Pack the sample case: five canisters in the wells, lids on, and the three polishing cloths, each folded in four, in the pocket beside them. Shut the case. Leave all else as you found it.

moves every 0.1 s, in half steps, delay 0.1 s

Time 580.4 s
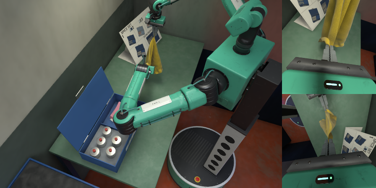C551 R521712539502600504407500536002e607636567 L511760517518563575597500477002e483717385

L502506499496500501540
L502504499497500502540
L503498500498500501520
hold
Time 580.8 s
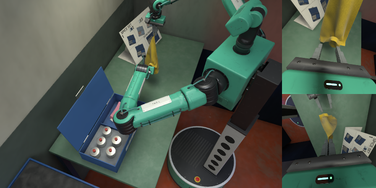C551 R521711539501600504407500536002e607636567 L510761517517564575597500477044e483717386

R504500499
hold
L503498498
L504498495
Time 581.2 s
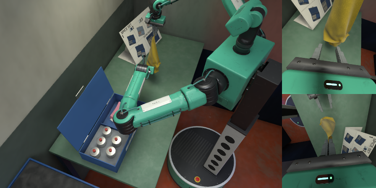C551 R521711539501600504407500536002e607636568 L510761517517565574597500477045e483717386

L502494486504500499500
L499490474507498500500
L498486462509498499500
L498484460510498497500
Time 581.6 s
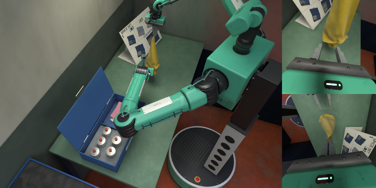C551 R521711539501600503407500536002e607636568 L510760513517562577598500478045e485716381

L498486460510498497500
L499486461510498497500
L498486460510498497500
L498486460509498499500
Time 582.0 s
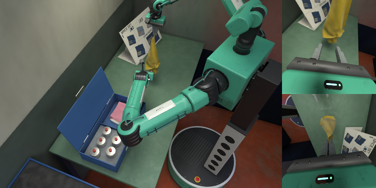C551 R521711539501600503407500536002e607636568 L509757504517555582598500480045e490714369

L498488467507498500500
L500490476507498500500
L502494486
L504496495
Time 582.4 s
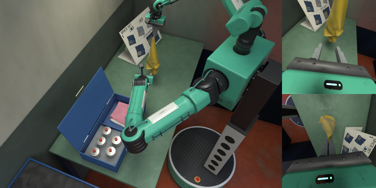C551 R521711539501600503407500536002e607636568 L508755497516550585598501481045e494710360

hold
hold
hold
hold
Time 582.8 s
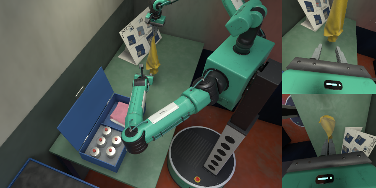C551 R521711539501600503407500536002e607636568 L508755497516550585598501481045e495710359

hold
hold
hold
hold
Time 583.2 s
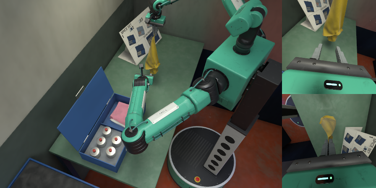C551 R521711539501600504407500536002e607636568 L508755497516550585598501481045e495710359

hold
hold
hold
hold
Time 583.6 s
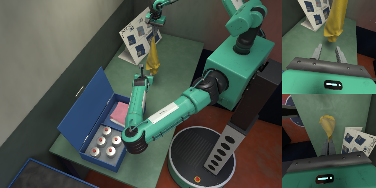C551 R521711539501600503407500536002e607636568 L508755497516550585598500481045e495710359

hold
hold
hold
hold
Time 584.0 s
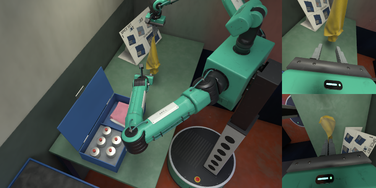C551 R521711539501600503407500536002e607636568 L508755497516550585598500481045e495710359

hold
hold
hold
hold
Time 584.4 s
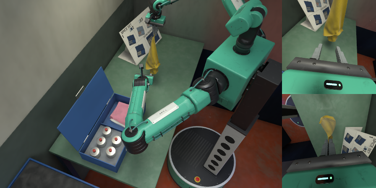C551 R521711539501600503407500536002e607636568 L508755497516550585598500481045e495710359

hold
hold
hold
R504498499500504500500 L504498502500500500487
R504498499500508500500 L504498502502500499500
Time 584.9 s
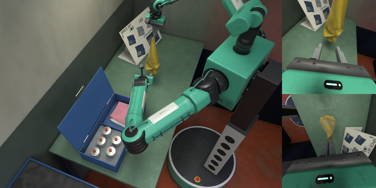C551 R521711539501600503407500536002e607636568 L508755497516550585598500481045e495710359

R506498501500512500500 L506498501502498499500
R507500500500518500500 L507498503503496500500
R508500497500526500500 L508498504503496500500
R509498496501530502500 L508498504503496500500
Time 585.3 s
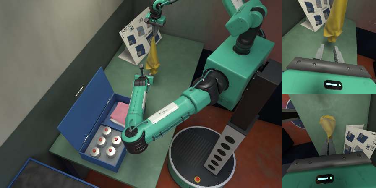C551 R521712539502600503411500545002e607635567 L508755497515549586598500483032e495710359

R508498497501532502500 L508496504503494500500
R508500497500536500500e497488485 L509496506503494500500
R509500496500536500500 L509496506503494500500
R509498496500534500500 L506496505504494499500
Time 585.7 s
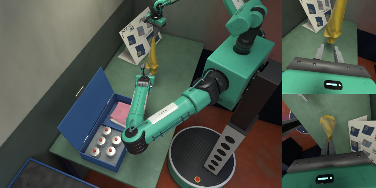C551 R522712538502600503425500566002e608633565 L509755498512547587599501486032e495711359

R508500497500534500500 L508496504504494499500
R508500497500536500500 L509496506504494499500
R509500496500534500500 L509498506503494500500
R510498497500534500500 L509498506503494500500
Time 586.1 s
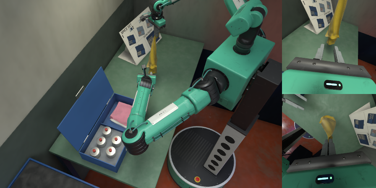C551 R523712537503600503441500581002e608630562 L510754499508545589600500490032e495713359

R509498496500536500500e500488483 L508496504503494500500
R508500497500536500500e499488481 L506496505504494499500e499508506
R508500497500534500500 L507496507504494499500
R508498497500534500500 L509496509503494500500
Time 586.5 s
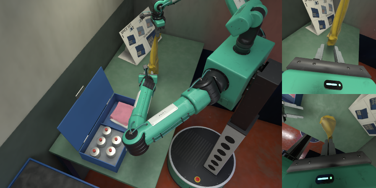C551 R524712537504600502465500594002e609627559 L511754500504543590600500495032e496716360

R508500497500534500500e499500498 L509498509503494500500
R509500496501534502500e499506508 L508498511504494499500
R510500497500536500500 L509498513503494500500
R510500497500536500500 L509498513504494502500
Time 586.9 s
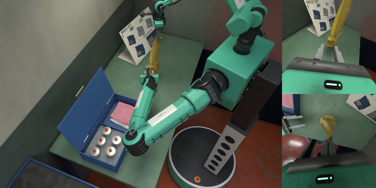C551 R525713536504600501494500600002e609626558 L512754502500540592600500500032e496720361

R508500497500536500500e500502500 L509498513504494502500e505538511
R508498494500534500500e500508510 L508496511503494500500e507540510
R508498497500534500500e499504506 L509498513504494499500e506538513
R509500499500534500500 L508498514504494499500e506536513
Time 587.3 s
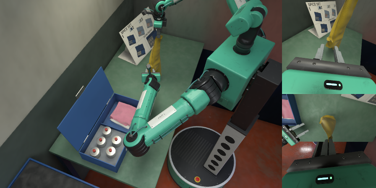C551 R527713535504600499521500598002e610626559 L513754505496538593600500504032e497728364

R509500496500536500500e500500500 L508498514503494500500e508540514
R508500494500536500500e499506508 L509496513504494502500e509540516
R509500496500534500500e500502503 L509496513504494502500e510540515
R509500499500534500500e500496493 L509498513503494500500e512542516
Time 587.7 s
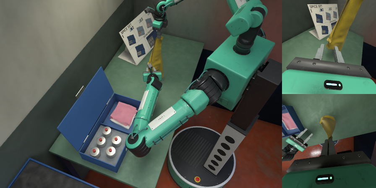C551 R527713534503600499543500590002e611626559 L514754507492535593600500508032e498736366

R508498497500534500500e500494490 L509498513504494499500e513542515
R507498495500532500500e500500500 L508496511504494499500e513540515
R508500497500528500500e498508511 L507498510503494500500e515538514
R507500500500522500500e499506508 L506498508e516536513
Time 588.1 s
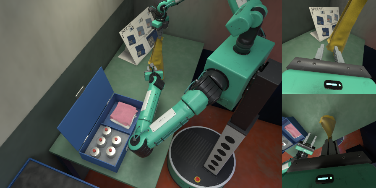C551 R529714533503600498567500574002e612624558 L515753511488532594599500513032e501745369

R507500500500514500500 L505498507501498502500e516530508
R506498498500508500500 L505498504e512522506
R503498498501504502500 Le506512505
L503498500500498500500
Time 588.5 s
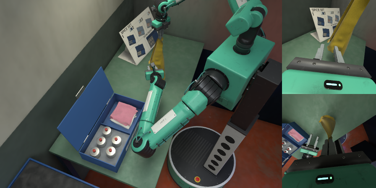C551 R529714533503600497575500566002e612624558 L516753512486531594599500515032e505751371

hold
hold
hold
hold
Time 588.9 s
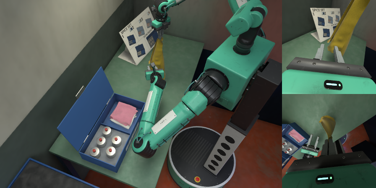C551 R529714533502600498576500565002e613624558 L516753512485531594599500516032e505752371

R504498499
hold
hold
hold
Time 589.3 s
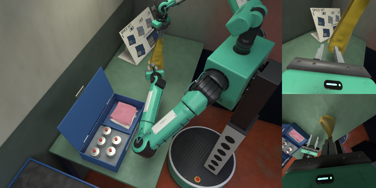C551 R529714533502600498576500565002e613624558 L516753512485531594599500516032e505752371

hold
hold
hold
hold
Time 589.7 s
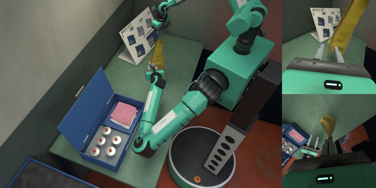C551 R529714533502600498576500565002e613624558 L516753512485531594599500516032e505752371

hold
hold
hold
hold
hold
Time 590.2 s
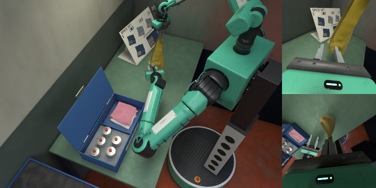C551 R529714533502600498576500565002e613624558 L516753512485531594599500516032e505752371

hold
L503500508500502500494
L502502516503502500500e503514515
L499502526503504500500e511530526
L499504533e512536534
